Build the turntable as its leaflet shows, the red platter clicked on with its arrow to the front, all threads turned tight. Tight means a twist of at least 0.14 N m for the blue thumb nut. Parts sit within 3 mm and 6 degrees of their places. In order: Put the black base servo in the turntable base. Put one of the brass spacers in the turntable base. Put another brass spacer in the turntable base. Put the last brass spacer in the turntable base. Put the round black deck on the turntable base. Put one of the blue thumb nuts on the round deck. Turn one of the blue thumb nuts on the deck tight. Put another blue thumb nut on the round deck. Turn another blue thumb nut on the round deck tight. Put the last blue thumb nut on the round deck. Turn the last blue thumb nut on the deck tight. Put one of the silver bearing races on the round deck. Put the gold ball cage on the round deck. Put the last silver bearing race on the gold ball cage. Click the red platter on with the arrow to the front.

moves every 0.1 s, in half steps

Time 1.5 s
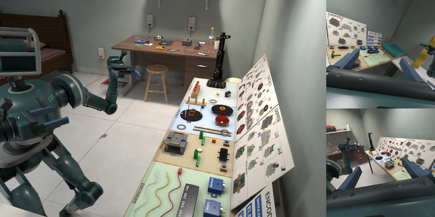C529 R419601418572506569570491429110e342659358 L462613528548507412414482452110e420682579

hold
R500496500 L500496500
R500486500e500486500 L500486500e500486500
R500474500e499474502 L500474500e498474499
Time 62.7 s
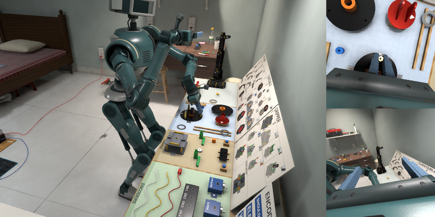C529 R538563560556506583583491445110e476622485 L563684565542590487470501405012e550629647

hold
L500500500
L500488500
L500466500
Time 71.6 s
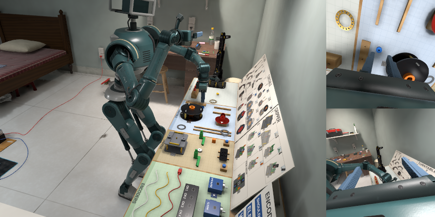C529 R538563560556506583583491445110e476622485 L569679593506600499478500403033e554624669

L504544509503480511500
L501532503502486508500
L500518500
L500506500499498502500
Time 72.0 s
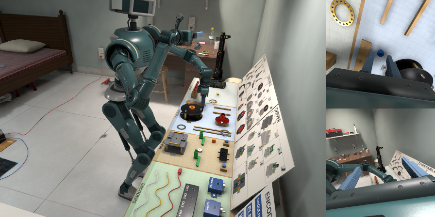C529 R539563560556506583583491445110e476622485 L570685594500600501486501401033e553627667

hold
hold
L500518500
L500534500
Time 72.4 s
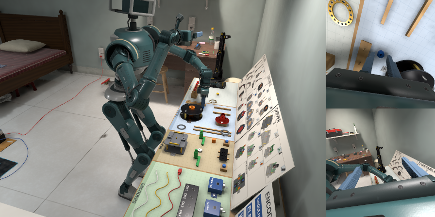C529 R538563560556506583583491445110e476622485 L570688594500600500487500401033e552628668

L500534500
L500524500
L500512500
hold
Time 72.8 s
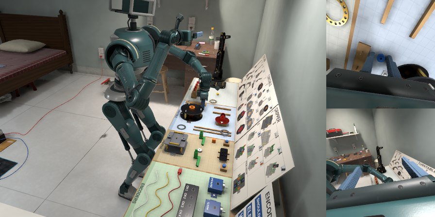C529 R538563560556506583583491445110e476622485 L570692594500600500486500401033e551630667

hold
L500500500500500500477
hold
hold
hold
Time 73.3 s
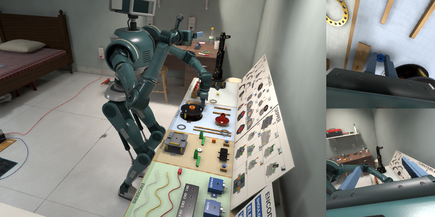C529 R538563560556506583583491445110e476622485 L570692594500600500486500401020e551630667

hold
hold
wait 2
L500484500500496500500
L500468500500492500500
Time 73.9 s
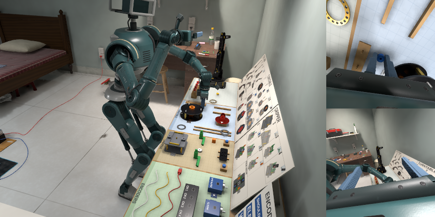C529 R539563560556506583583491445110e476622485 L570690594500600500488500401020e552629667

L500448500500482500500
L498434499500472500500e512474503
L487432495500468500500e513474498
L472444488502468501500
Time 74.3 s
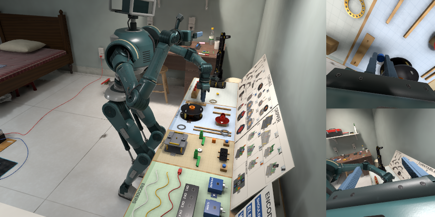C529 R538563560556506583583491445110e476622485 L568677593501600500509500400020e554625668

L457462482502466501500
L447478476500466500500
L437490473500466500500
L432496470499466502500
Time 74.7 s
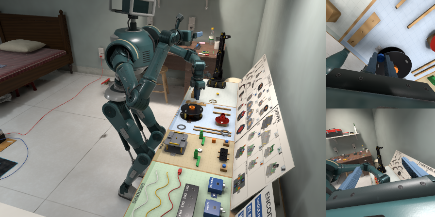C529 R538563560556506583583491445110e476622485 L555672588501600500535500406020e554626664

L437502473501468503500
L447506479502472501500
L467516485500480500500
L485522494500488500500
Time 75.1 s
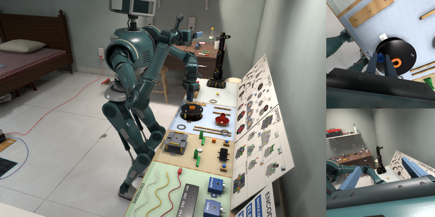C529 R538563560556506583583491445110e476622485 L546674584500600501551500414020e552630658

L496514500499494502500
hold
L500500500
hold
hold
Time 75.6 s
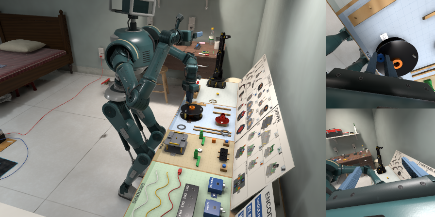C529 R538563560556506583583491445110e476622485 L545675584500600500553500415020e551631659

L501504498
L501508498
L501510498
L500508500
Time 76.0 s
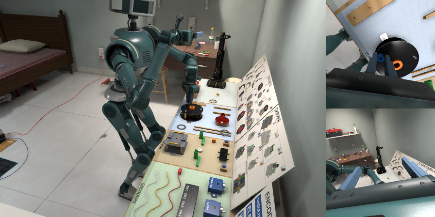C529 R538563560556506583583491445110e476622485 L546677584500600500553500415020e551631658

hold
hold
hold
L500506500
L500512500501506498500
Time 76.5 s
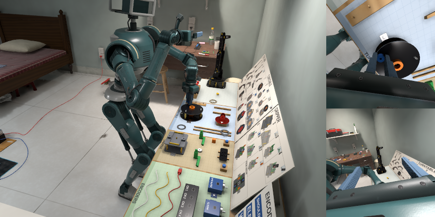C529 R538563560556506583583491445110e476622485 L546678584500600500552500415020e551632659

L500510500501544498500
L501504498500586500500
L501502498500606500500
L501502498500608500500
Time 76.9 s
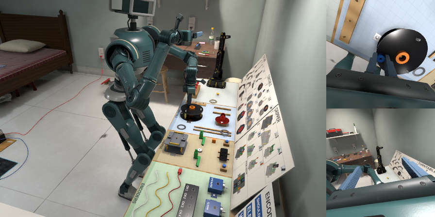C529 R538563560556506583583491445110e476622485 L546679584500600501492501400020e552628659

L501502498500608500500
L501502498498608499500
L499502497498608499500
L499502497500608500500
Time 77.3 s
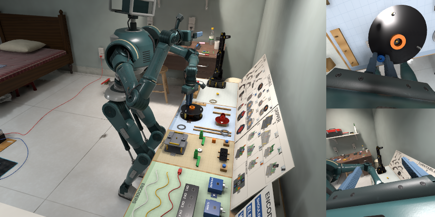C529 R538563560556506583583491445110e476622485 L546679584500600501421501439020e555623659

L499500497500608500500
L499500497498608499500
L500500496497608501500
L499500495500610500500
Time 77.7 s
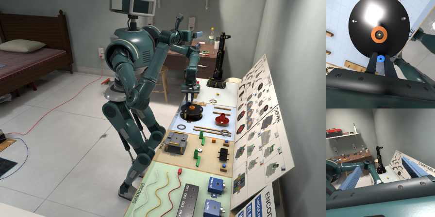C529 R538563560556506583583491445110e476622485 L546679584500600501401500516020e556618658

L499500495498608499500
L498500496497608501500
L498500496497608501500
L498500496498608499500
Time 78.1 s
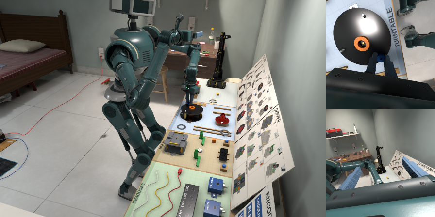C529 R539563560556506583583491445110e476622485 L546679584500600501445500583020e557614658

L498500496498608499500
L498500496500608500500
L498500496500610500500
L498500496497608501500
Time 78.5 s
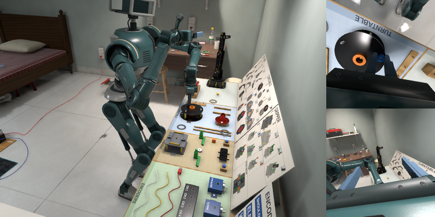C529 R538563560556506583583491445110e476622485 L546679584500600501523499597020e558611657

L498500496500608500500
L498500496500608500500
L498500496497608501500
L498500496498604499500
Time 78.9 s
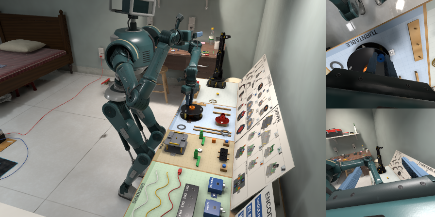C529 R538563560556506583583491445110e476622485 L546679584500600501586499550020e559608656

L498500496500574500500
L498500496499532502510
L498500496499470502507
L498500496500418500500
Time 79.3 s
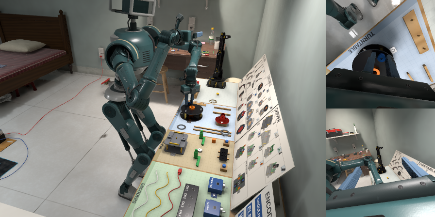C529 R538563560556506583583491445110e476622485 L546679584500600500588500547027e559607656

L500500500500394500500
L500500500500390500500
L502500501500390500500
L500500500500390500500
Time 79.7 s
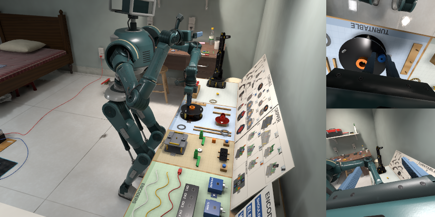C529 R538563560556506583583491445110e476622485 L546679584501600500525500597027e558610656

L499500502499390502500
L500500500500390500500
L500500500502390501500
L500500500500390500500
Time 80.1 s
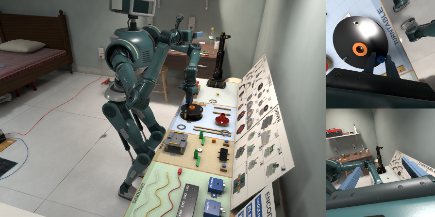C529 R538563560556506583583491445110e476622485 L546679583500600501445500583027e557613657

L502500501500390500500
L500500500499392502500
L500500500500392500500
L500502500500392500500
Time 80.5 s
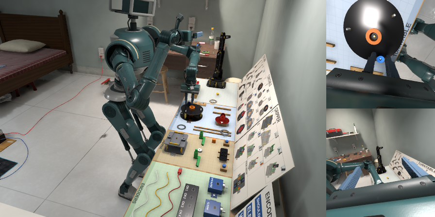C529 R538563560556506583583491445110e476622485 L546679583500600500401500516027e556617658

L500500500500390500500
L499500502502390501500
L500500500500390500500
L500502500500390500500
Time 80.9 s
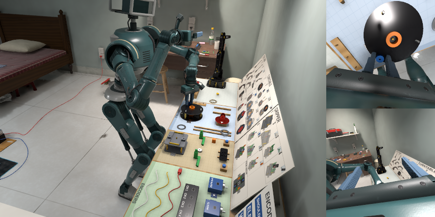C529 R538563560556506583583491445110e476622485 L545679583500600500422500437027e555622658

L502500501500392500500
L502500501500392500500
L500500500502390501500
L500502500502392501500
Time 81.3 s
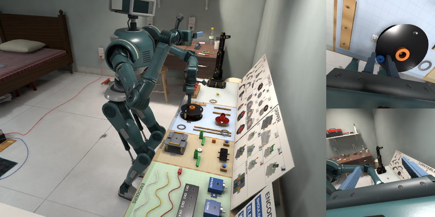C529 R538563560556506583583491445110e476622485 L546679584500600501494501400027e553627659

L500502500500392500500
L500500500500392500500
L499500502500390500500
L499500502500396500484
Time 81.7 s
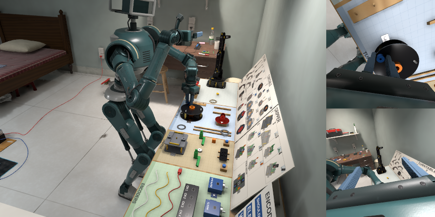C529 R538563560556506583583491445110e476622485 L546679584500600500569500428027e550633659

L500500500500426500500
L500500500502462501500
L500502500502484501500
hold
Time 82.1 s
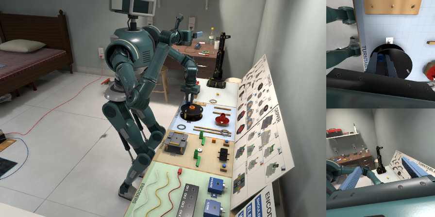C529 R538563560556506583583491445110e476622485 L546679584500600500586500450020e549636658

hold
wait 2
L500502500500548500500
L500500500500594500500
L500500500500608500500
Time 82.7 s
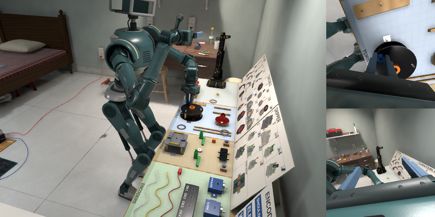C529 R538563560556506583583491445110e476622485 L546679584500600500564500423020e550633659

L500500500500610500500
L499500497500610500500
L499500497498610499500
L499500497498608499500
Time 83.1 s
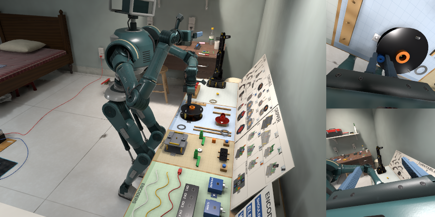C529 R538563560556506583583491445110e476622485 L546679584500600500486500401020e553627659

L499500497500610500500
L499500497500608500500
L499500497498608499500
L499500497498610499500
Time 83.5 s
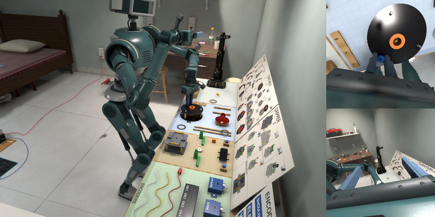C529 R538563560556506583583491445110e476622485 L546679584500600501418501443020e555622659

L499500497498612499500
L499498497500610500500
L499498497500610500500
L498498496498610499500
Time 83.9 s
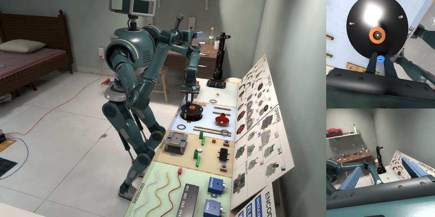C529 R539563560556506583583491445110e476622485 L546679584500600501403500523020e557617658

L498498496497610501500
L498498496497610501500
L498498496500610500500
L498498496500610500500
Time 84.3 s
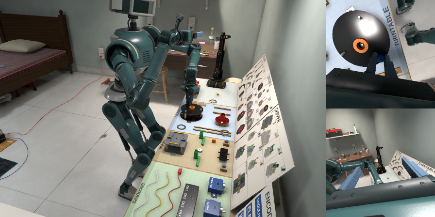C529 R539563560556506583583491445110e476622485 L546679584500600501451499587020e558613657

L498498496498610499500
L498498496497610501500
L498498496499610502500
L499498495500610500500
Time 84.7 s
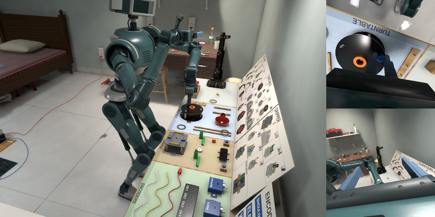C529 R539563560556506583583491445110e476622485 L546679584500600501532499595020e558610657

L499498495498610499500
L499498495498610499500
L499498495498604499500
L499498495498574499500
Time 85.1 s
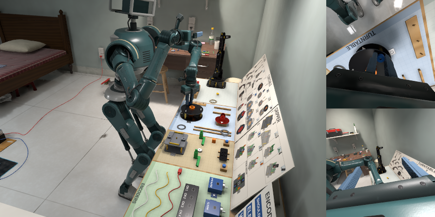C529 R539563560556506583583491445110e476622485 L546679584500600501591499542020e559607656

L499498495498532499510
L499498495498470499507
L498498496500418500500
L500500500499394502500
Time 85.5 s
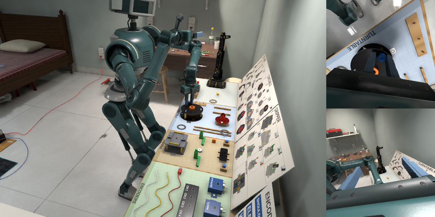C529 R538563559556506583583491445110e476622485 L545679583500600501583499555027e559608656

L500500500499390502500
L500500500500390500500
L502500501500390500500
L499500502500390500500
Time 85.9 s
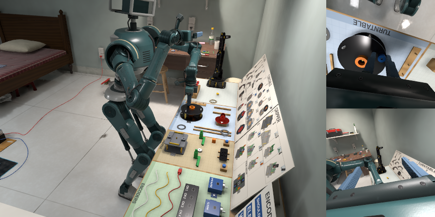C529 R538563560556506583583491445110e476622485 L546679584500600500515500599027e558611657

L500500500502390501500
L500500500500390500500
L500500500500390500500
L500500500499390502500
